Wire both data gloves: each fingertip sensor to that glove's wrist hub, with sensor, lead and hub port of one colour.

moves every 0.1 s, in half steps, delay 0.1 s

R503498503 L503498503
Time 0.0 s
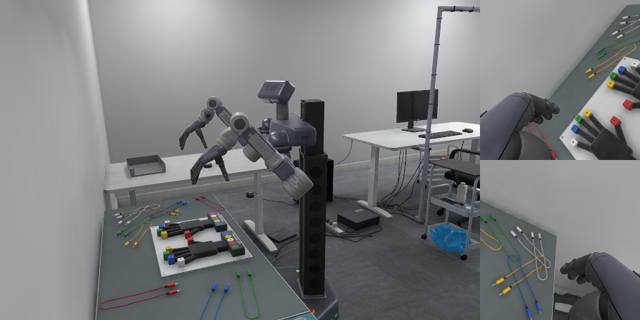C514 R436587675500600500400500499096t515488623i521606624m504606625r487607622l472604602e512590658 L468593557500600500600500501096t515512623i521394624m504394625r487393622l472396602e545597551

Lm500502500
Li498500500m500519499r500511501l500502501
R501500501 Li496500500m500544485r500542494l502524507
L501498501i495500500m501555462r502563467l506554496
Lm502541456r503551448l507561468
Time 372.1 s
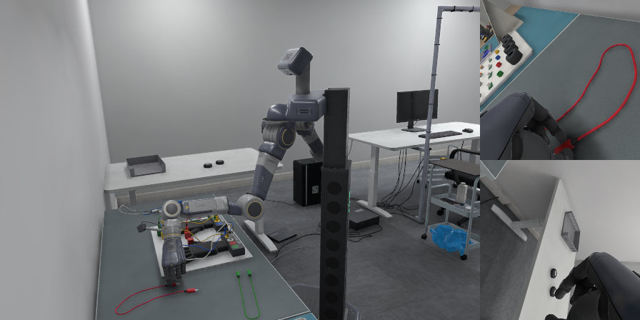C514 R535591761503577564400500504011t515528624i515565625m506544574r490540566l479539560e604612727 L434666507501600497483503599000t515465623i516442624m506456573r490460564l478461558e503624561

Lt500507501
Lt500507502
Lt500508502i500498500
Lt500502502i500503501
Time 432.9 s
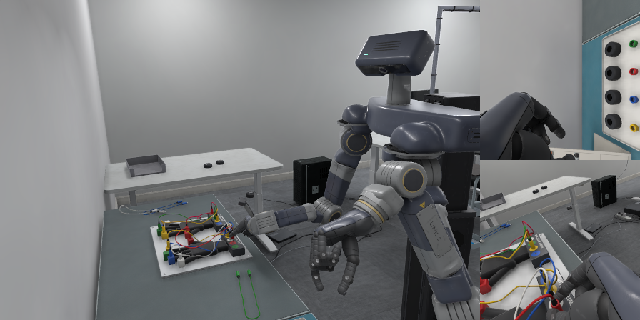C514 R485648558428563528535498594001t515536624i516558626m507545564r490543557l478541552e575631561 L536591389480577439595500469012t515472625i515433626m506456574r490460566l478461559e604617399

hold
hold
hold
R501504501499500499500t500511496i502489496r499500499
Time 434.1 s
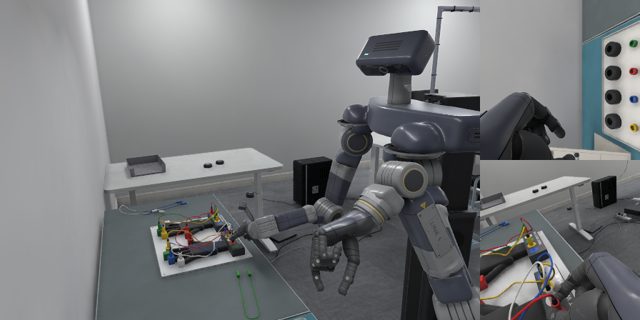C514 R486652559428563528535497594000t516537624i516558625m507545563r490543556l478541551e576631561 L536591389480577439595500469012t515472625i515433626m506456574r490460566l478461559e604617399

R501498501t501523491i504477490
R501498501500500500500t501524490i505476489
hold
Rt500517494i503483493l500501500
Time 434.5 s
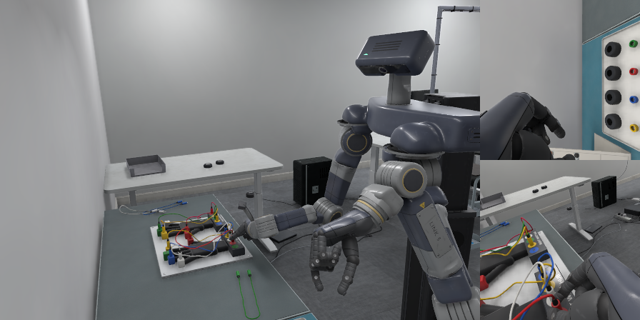C514 R485652559428563528535497594000t515537624i516557625m507545563r490543556l478541551e576631561 L536591389480577439595500469012t515472625i515433626m506456574r490460566l478461559e604617399

Rt500511497i502489496
Rt500508497i501491497
Rt500503499i500497499l500499500
Rt500500499i500501500
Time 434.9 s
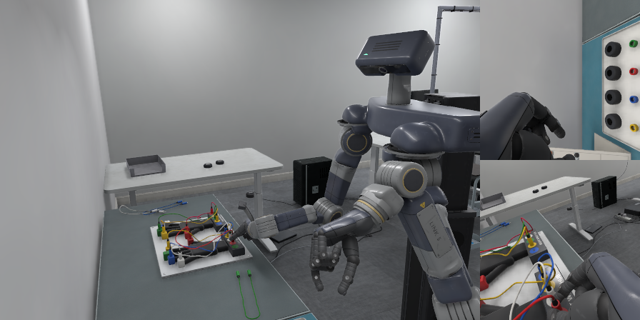C514 R485652559428563528535497594000t515536624i516558625m507545563r490543556l478542551e576631561 L536591389480577439595500469012t515472625i515433626m506456574r490460566l478461559e604617399

Rt500499500i500502500
R501498501t500498500i499503500
R501492501499500501500t500498500
R500486503496500501500t500498500
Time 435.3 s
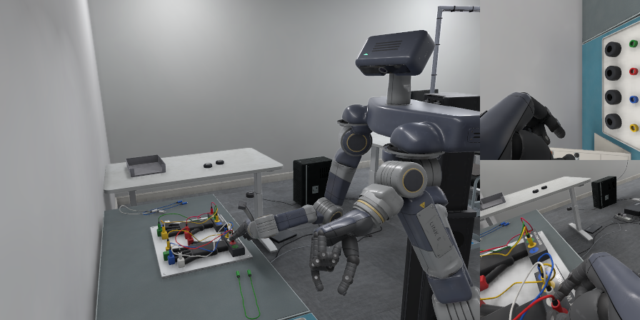C514 R485651559428564528534497594004t515534624i515561626m507545563r490543556l477541551e576631561 L536591389480577439595500469012t515472625i515433626m506456574r490460566l478461559e604617399

R501484504496500501500t500498500i500501500m500500502r500499502l501500501
R503486503m500499507r500498506l501498505
R501494501499500501500m500499505r500499505l501499504
R501502501m500497505r500499503l501498504
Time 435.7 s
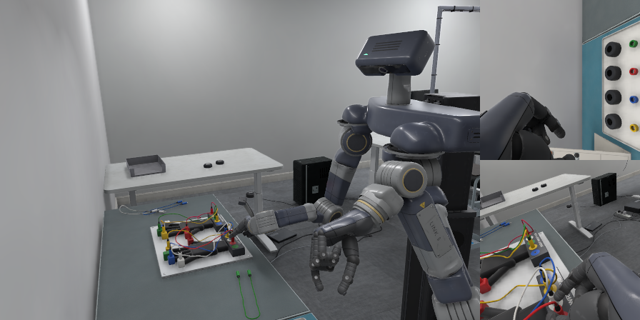C514 R485649559428564527535500594006t514532624i515562626m507544567r490541560l478540554e576631561 L536591389480577439595500469012t515472625i515433626m506456574r490460566l478461559e604617399

R501502501m499498504r500498504l501500504
hold
Rm500500502l500500503
Rm500501502r500500502
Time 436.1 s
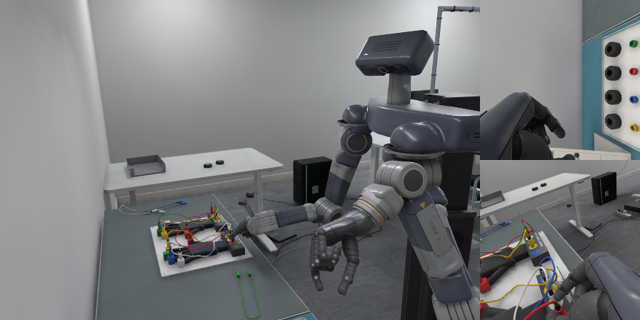C514 R485649559427563527535500594005t514532624i515562626m506542572r490539565l479539559e576631561 L536591389480577439595500469012t515472625i515433626m506456574r490460566l478461559e604617399

hold
R503500500r500501501
R507500499m500501501
Rm500501501
Rm500501501
hold
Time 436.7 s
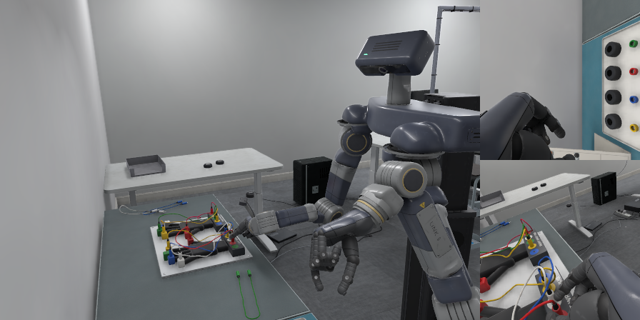C514 R486649558427563527535500594006t514532624i515562626m506543573r490540566l478539559e576632561 L536591389480577439595500469012t515472625i515433626m506456574r490460566l478461559e604617399

hold
R499498501t501505500i501494500
R499496501
Rt500505500i500494500
Rt500504500i500494500
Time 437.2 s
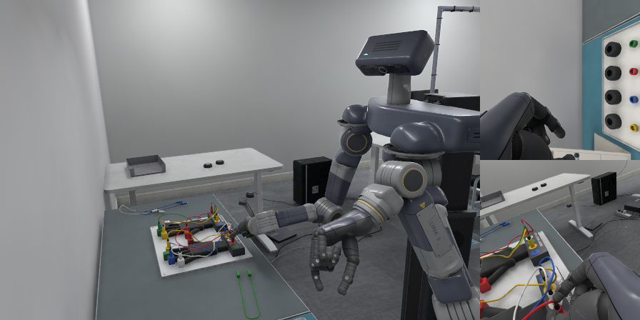C514 R486649558427563527535500594001t515535624i516558626m506544574r490540566l478539559e576631561 L536591389480577439595500469012t515472625i515433626m506456574r490460566l478461559e604617399

Rt500504500i501494499
Rt500503499
R503506503t501508497i502491496m500500498r500500498l501500499
R503512503t501513495i502487495m500500497r500500497l501500497
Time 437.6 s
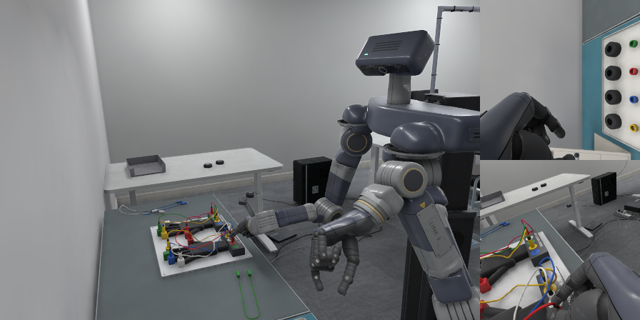C514 R486649558427563527535500594000t515537625i516555626m506544574r490540566l478539559e576631561 L536591389480577439595500469012t515472625i515433626m506456574r490460566l478461559e604617399

R505516503499500499500t501515495i502487495m500500497
R505520503499500496500t500516494i502485494m500500497r500500497l501500497
R503522503t500518493i502483493m500500497r500500497l501501497
R503526503497500494500t500520492i503481491m500500497
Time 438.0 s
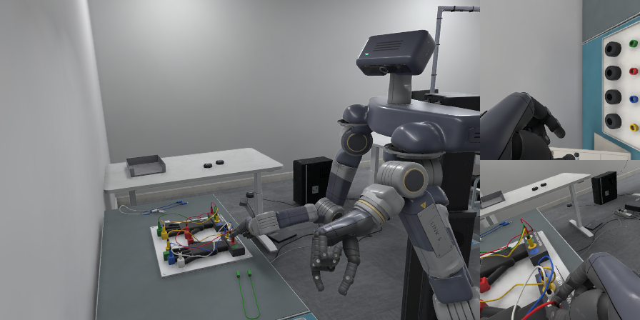C514 R486650559427563527534500594000t517538624i517553625m506544571r490540563l479539556e577632561 L536591389480577439595500469012t515472625i515433626m506456574r490460566l478461559e604617399

R504526502t500521491i504478490m500500497r500500497l500500498
Rt500521491m500500497l500500498
R504526499i504479490m500500497r500501497
hold
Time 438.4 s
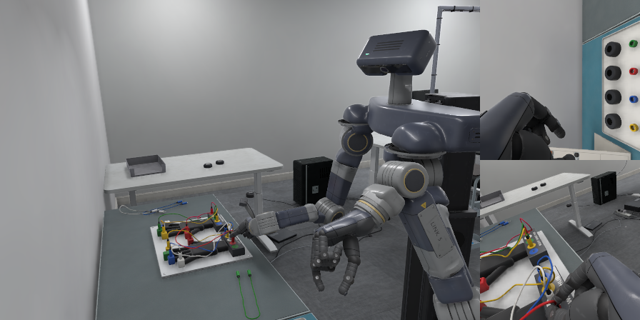C514 R486650559427563527535500594000t518539624i517553625m506544567r490540559l479540554e577632561 L536591389480577439595500469012t515472625i515433626m506456574r490460566l478461559e604617399

R503524500m500500497l500501499
hold
Rm500501498r499501499l500501499
hold
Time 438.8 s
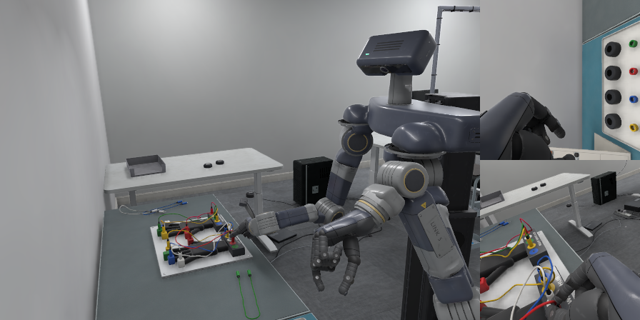C514 R486650559427563527535500594000t518538624i517552625m506544563r490541557l478541552e577632561 L536591389480577439595500469012t515472625i515433626m506456574r490460566l478461559e604617399

Rt500523490i504477489r500501499l500501499
R506528500t500524489i504476488r500502499
R507532499t500525489
hold
hold
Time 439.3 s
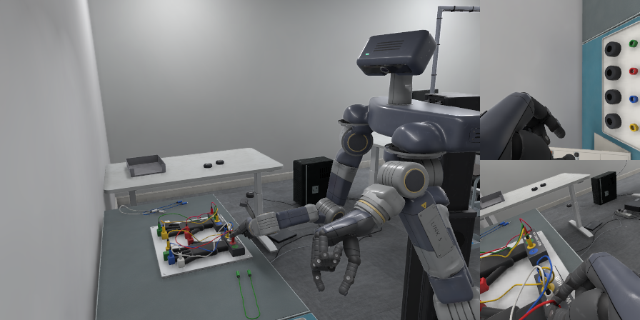C514 R486650559427563527535500594000t519539624i518552625m506545563r490543556l478542551e577632561 L537591389480577439595500469012t515472625i515433626m506456574r490460566l478461559e604617399

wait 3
R506536500t500528487i504472485
R507540499496500490500t500529486i504472484
R507540499
Ri504474485
